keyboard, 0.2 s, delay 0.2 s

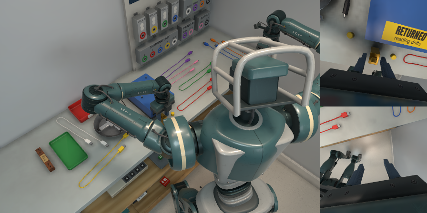R 483 792 987, 0 100 0, 73 1 68, 58. L -8 951 757, 0 100 0, 73 0 68, 40. Base. Camera 1003, -2 76 65, 100 2 0

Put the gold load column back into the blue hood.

L> x40
